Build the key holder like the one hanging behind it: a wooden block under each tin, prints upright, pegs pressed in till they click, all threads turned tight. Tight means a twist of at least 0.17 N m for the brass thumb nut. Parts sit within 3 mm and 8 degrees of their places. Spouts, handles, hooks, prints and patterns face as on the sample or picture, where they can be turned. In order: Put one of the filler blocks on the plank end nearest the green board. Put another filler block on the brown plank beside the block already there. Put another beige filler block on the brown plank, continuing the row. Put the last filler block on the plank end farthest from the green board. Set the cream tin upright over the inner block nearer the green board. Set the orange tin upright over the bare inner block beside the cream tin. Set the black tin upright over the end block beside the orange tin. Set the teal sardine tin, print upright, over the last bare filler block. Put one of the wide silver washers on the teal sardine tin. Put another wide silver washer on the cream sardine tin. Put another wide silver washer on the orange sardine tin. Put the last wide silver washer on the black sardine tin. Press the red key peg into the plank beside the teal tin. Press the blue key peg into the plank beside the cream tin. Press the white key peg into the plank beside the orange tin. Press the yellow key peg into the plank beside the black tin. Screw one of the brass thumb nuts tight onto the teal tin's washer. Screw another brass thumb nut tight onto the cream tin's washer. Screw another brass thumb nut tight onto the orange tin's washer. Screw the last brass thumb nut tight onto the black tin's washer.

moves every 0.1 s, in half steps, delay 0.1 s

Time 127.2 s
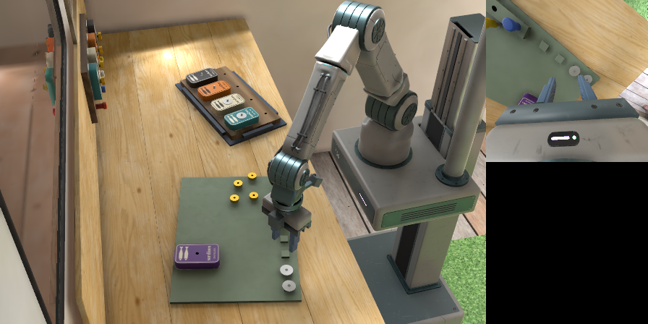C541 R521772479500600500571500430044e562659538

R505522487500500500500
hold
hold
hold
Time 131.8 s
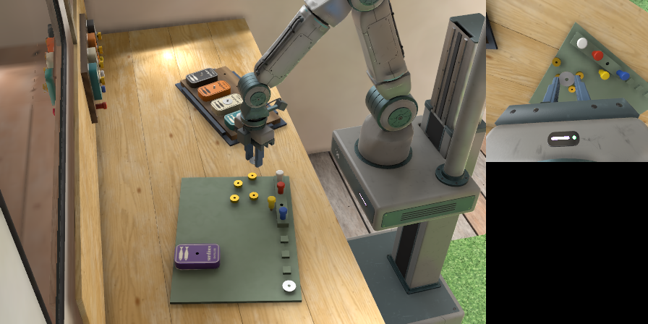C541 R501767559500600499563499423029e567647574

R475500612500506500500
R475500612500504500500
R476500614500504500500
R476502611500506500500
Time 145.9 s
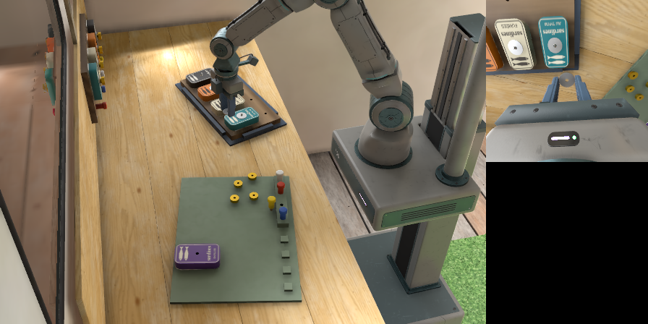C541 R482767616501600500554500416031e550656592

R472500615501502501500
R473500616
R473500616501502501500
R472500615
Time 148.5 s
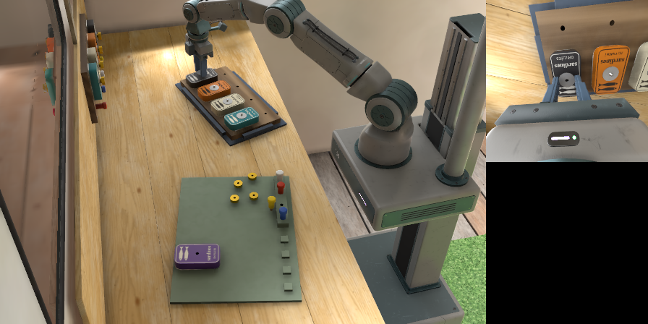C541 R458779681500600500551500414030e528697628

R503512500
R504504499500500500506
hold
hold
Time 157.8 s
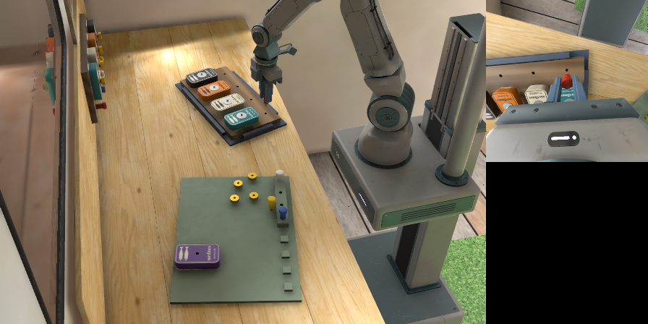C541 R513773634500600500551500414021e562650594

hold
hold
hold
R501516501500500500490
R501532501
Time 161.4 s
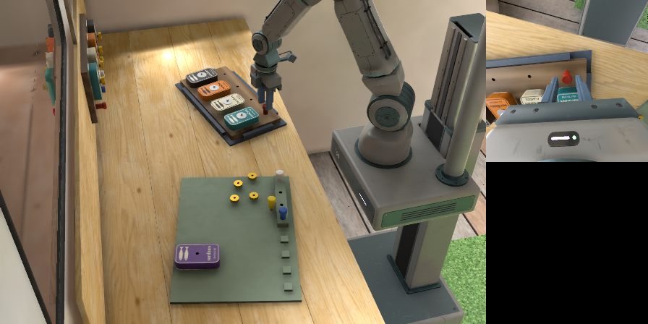C541 R512776633499600500551501414034e561651595

R508454431
R509470403
R510488386
R509496381
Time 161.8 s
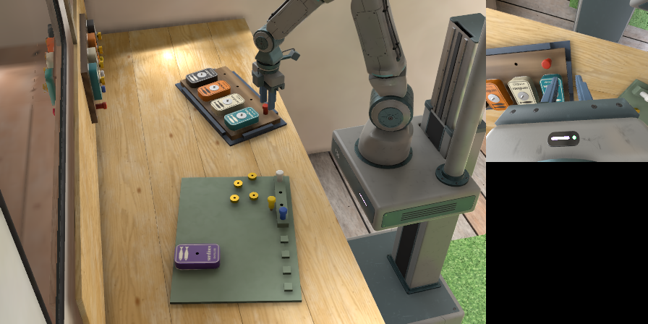C541 R514768615499600500551501414034e571646586

R510500383
R510502383
R510502383
R510502383
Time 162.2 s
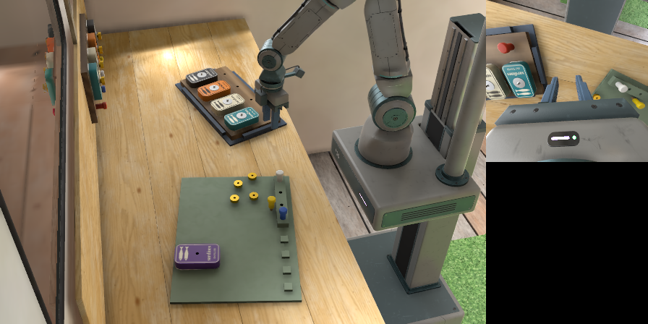C541 R515768591500600500551501414034e577644580

R510500383
R510502383
R510502383
R509502381
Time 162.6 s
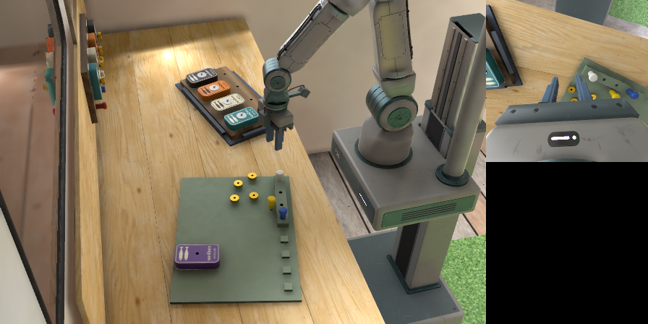C541 R517768567499600500551501414034e580644575

R509500381
R510500383
R510502383
R509502384
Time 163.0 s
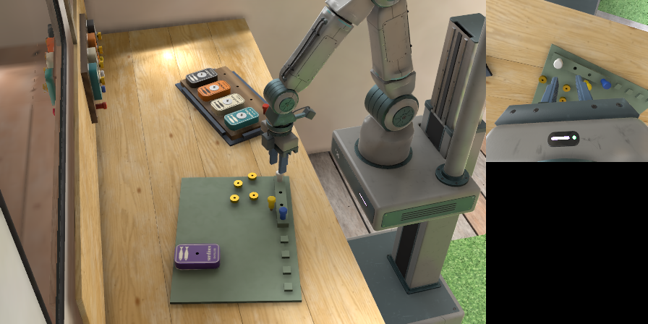C541 R519768543500600500551500414034e577645569

R507504388
R508506398500500500500
R508512423
R505516449
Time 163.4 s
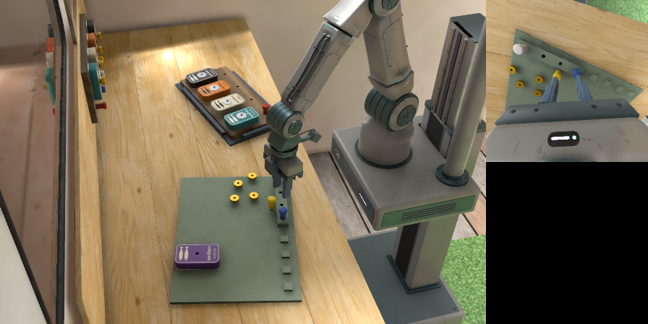C541 R520769522500600501551501414034e573647561

R504512478
R502504493
hold
hold
hold
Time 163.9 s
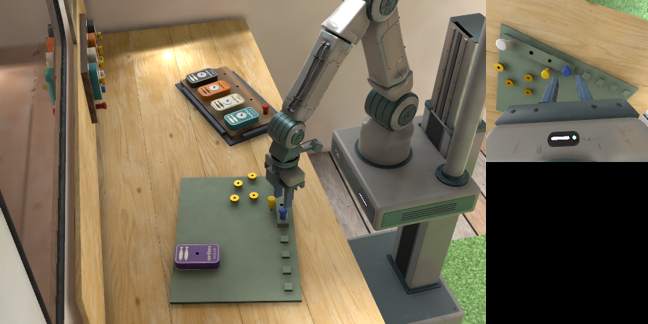C541 R520771519500600500551500414034e571648559

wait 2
R503518503
R504536504
R503550503
R503552500
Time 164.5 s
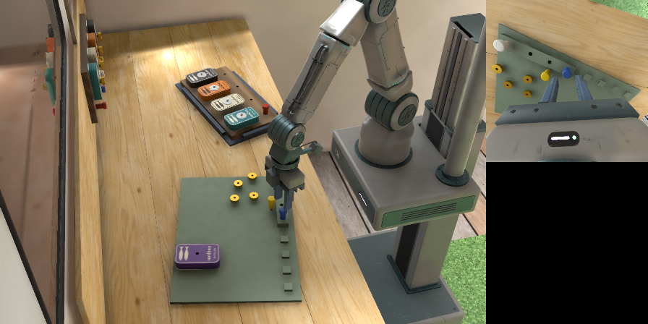C541 R521775519500600500551500414034e568650556

R503544500
R501532501
R501516501
hold
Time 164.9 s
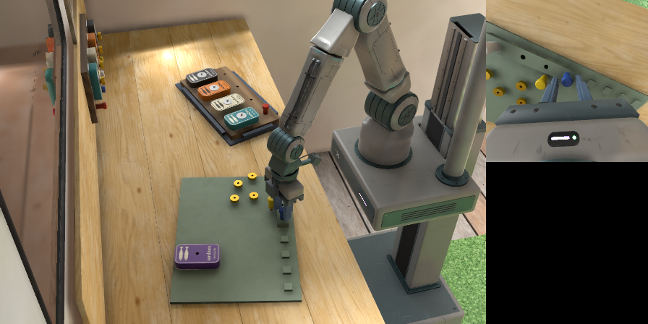C541 R521783519500600500551500414034e563652553

hold
R503500500500500500466
hold
hold
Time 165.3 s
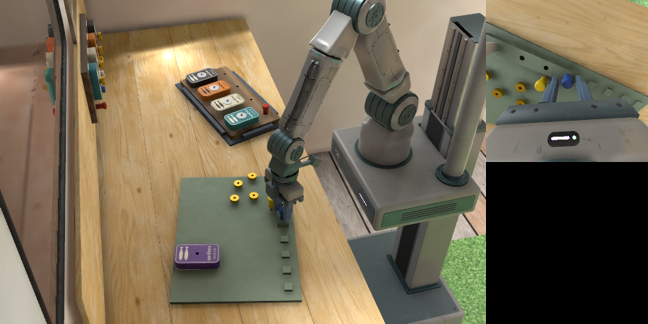C541 R521783519500600500551500414020e563652553

hold
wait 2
R503480500500500500509
R501454501
R501428504
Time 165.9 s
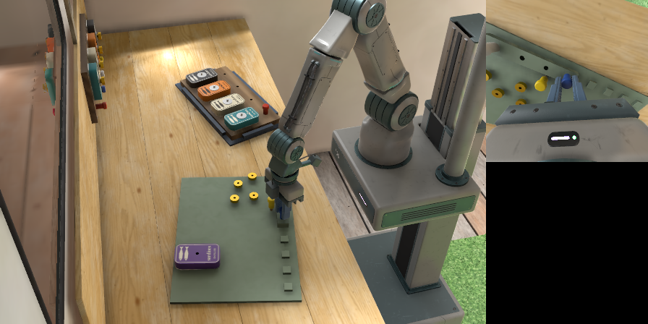C541 R521781519500600500551500414020e566651555

R502418514
R498428542
R492446575500500500509
R488468600
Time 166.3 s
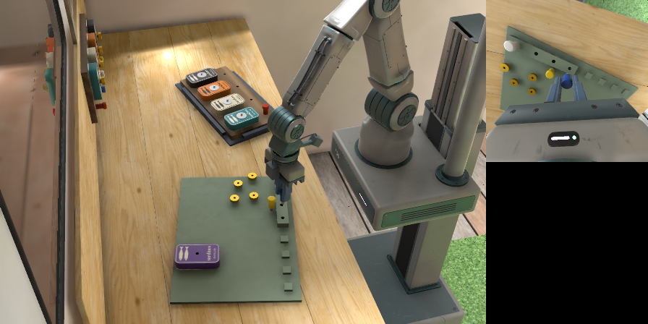C541 R520766525500600500551500414021e576645565

R487484611
R487494614
R487500614
R487502614
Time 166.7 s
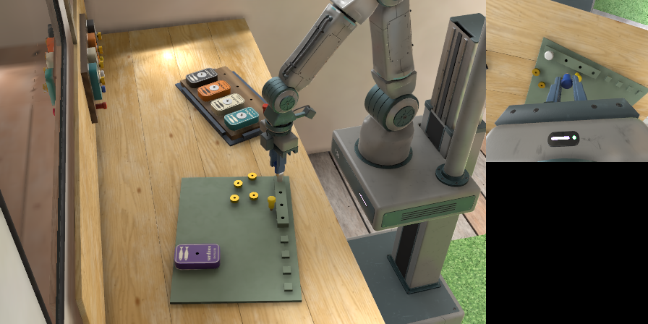C541 R517762547500600500551500414021e581644572

R487502614
R486500615
R486502615
R486502615
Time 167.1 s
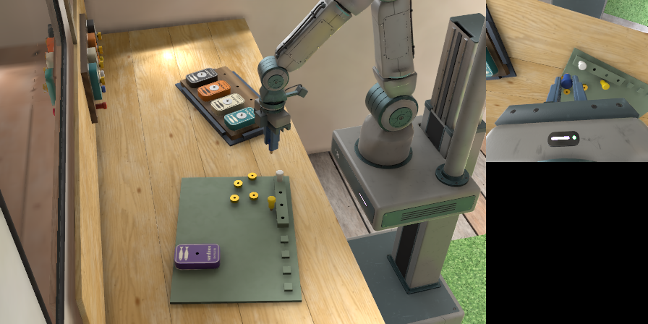C541 R513762570500600500551500414021e581643577

R487502614500500500500
R487500614
R486500615
R486502615
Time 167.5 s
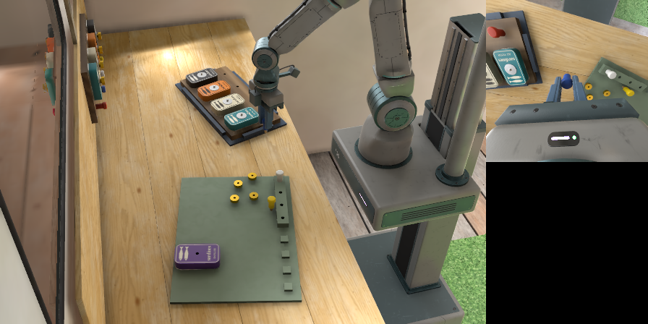C541 R510762594500600499551499414021e577644581

R484502614
R486500613
R487500614
R486500615
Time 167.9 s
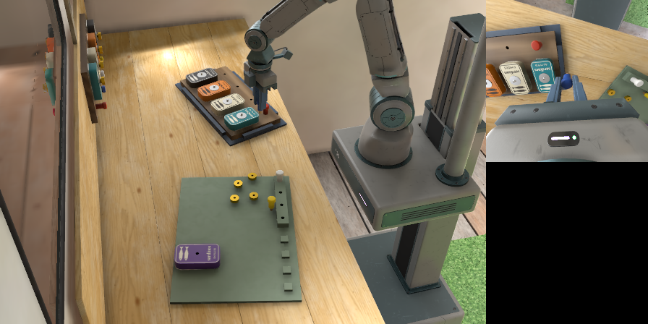C541 R506762617500600500551500414021e569647587

R486502615
R485506611
R488512606e437536544
R490526593e437540544
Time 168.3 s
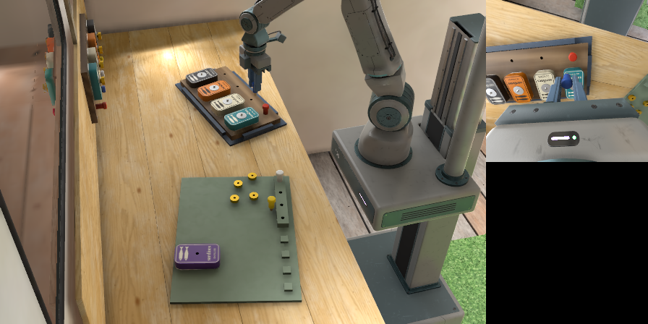C541 R503763640500600500551500414021e559652596

R491542576e441542542
R495548548e450536534
R499544523e462528521
R501526504e474518507
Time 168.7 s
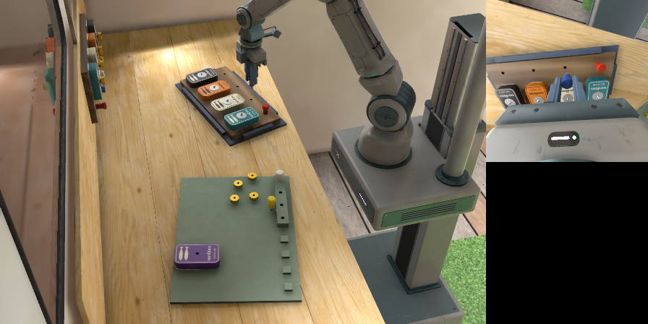C541 R501771654500600500551500414021e551658603

hold
hold
hold
hold
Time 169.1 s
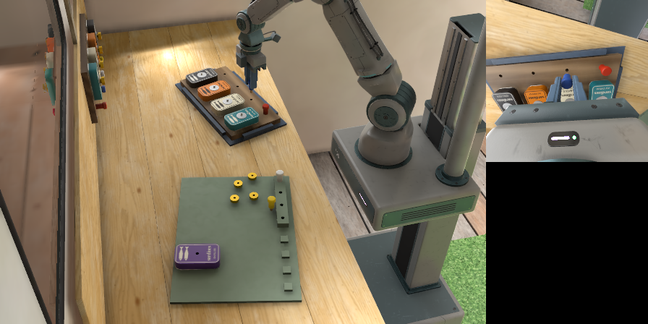C541 R501773654500600500551500414021e551658603

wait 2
R503516500500500503490
R503532500
R504538502
R501530501501500501500
R503522500
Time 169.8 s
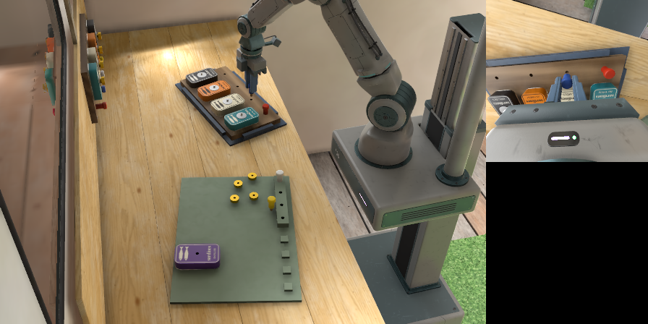C541 R501778654499600500551501414020e549660605

R503518500
hold
R501506501
hold
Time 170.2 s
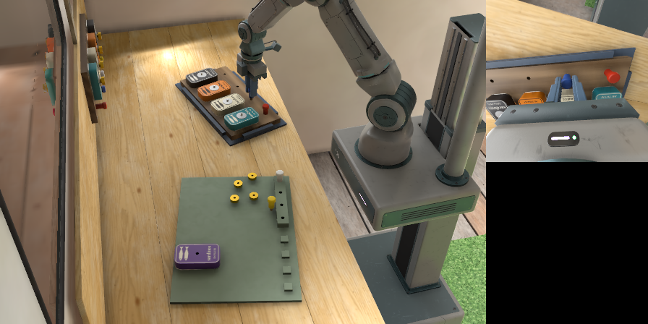C541 R501781654499600501551501414020e548661606

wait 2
R503514500
R503524500
R503532500
R503530500
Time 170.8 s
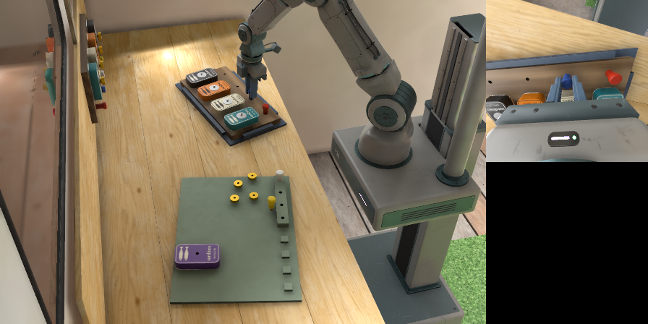C541 R501783654498600501551502414020e547662607

R503528500
hold
hold
R503518500
R503512500
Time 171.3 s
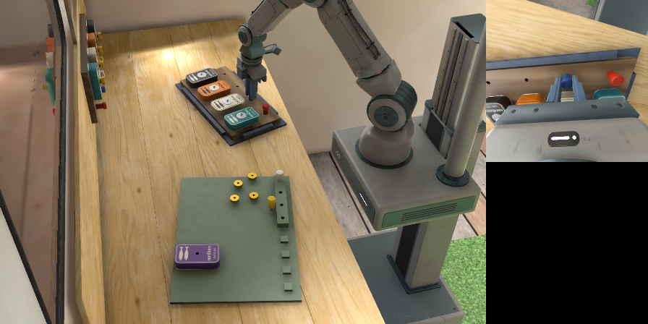C541 R501784654498600501551502414020e547662607

R503504500
R503498500
hold
hold
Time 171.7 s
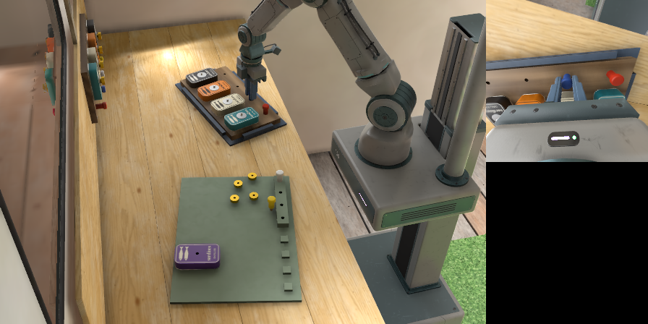C541 R501784654498600501551502414020e547662607

R504498502500500500514
hold
hold
hold
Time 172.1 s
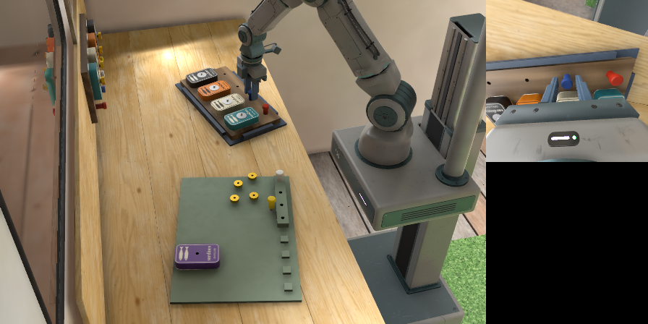C541 R501783654499600501551502414034e547662607

hold
hold
R503480500
R503458497
R505440485
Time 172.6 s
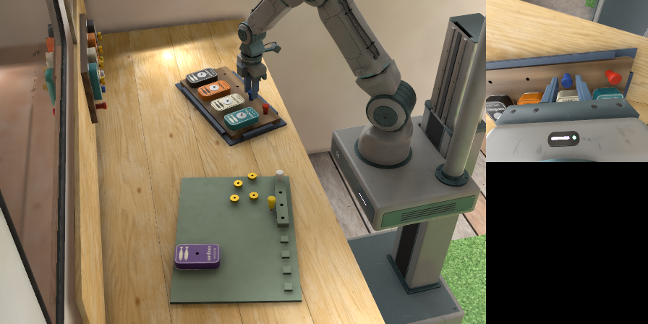C541 R501779654499600501551502414034e549660605

R509442465
R515454436
R520470406499500499500
R522486391
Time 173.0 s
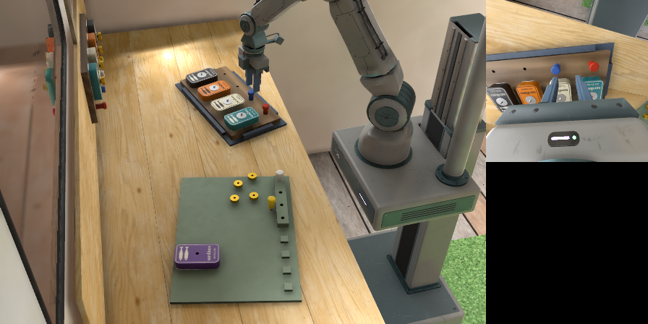C541 R503769641499600501551502414034e557653596

R523496388
R525500388
R524502386
R524502386
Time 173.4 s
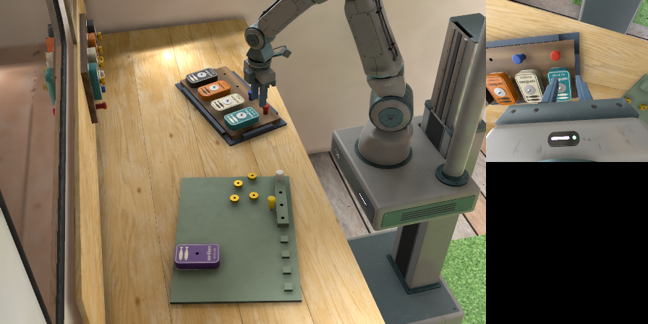C541 R508768618499600501551501414034e567648586

R523502388499500499500
R523502388
R523502388
R523502388
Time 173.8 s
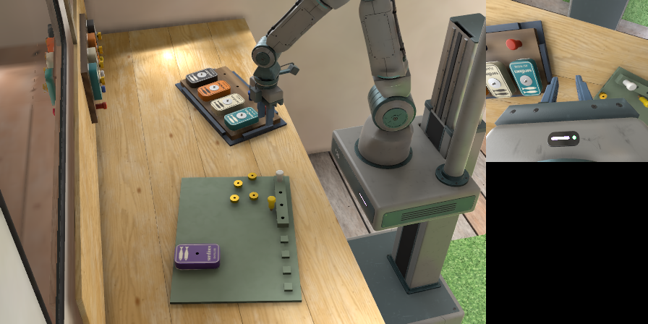C541 R512768595499600501551501414034e575645580

R524500389
R524500389499500499500
R524502389
R522506393
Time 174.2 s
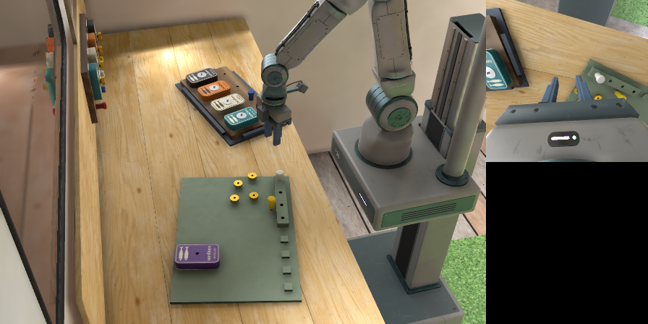C541 R517768572500600500551500414034e580644576

R519508402
R515510427
R511514452
R507512478
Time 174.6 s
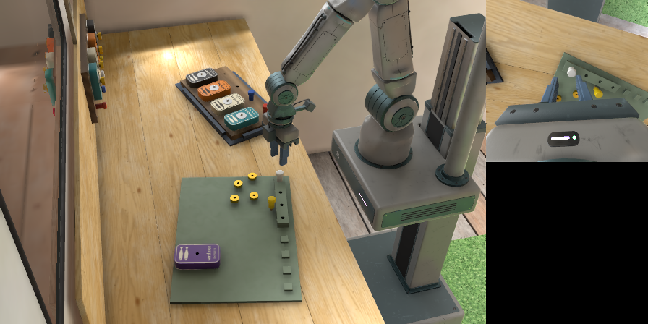C541 R520770556500600500551500414034e579644572

hold
hold
hold
hold
